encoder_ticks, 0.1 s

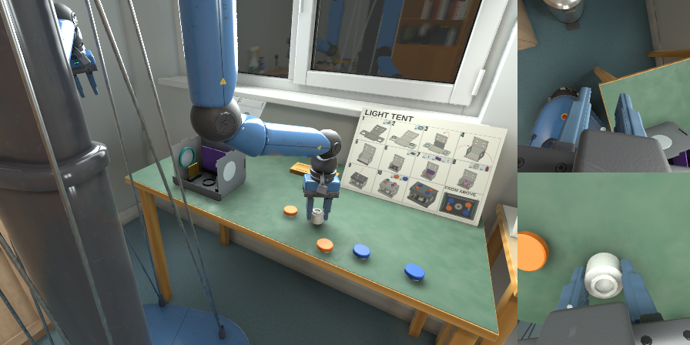R joints 49 -7 83 0 -76 -59, 270 -437 32, 0 0 -100, 17 -99 0, 38. L joints 23 -6 134 0 -110 22, 392 346 319, 28 12 -95, 69 -71 12, 30. Torso joints 797. Base. Camera -435 -394 528, 87 17 -47, 20 -98 2
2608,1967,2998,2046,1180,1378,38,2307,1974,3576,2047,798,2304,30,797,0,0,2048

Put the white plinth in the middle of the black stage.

2571,1935,3090,2046,1120,1416,28,2309,1974,3576,2048,798,2302,30,797,0,0,2048
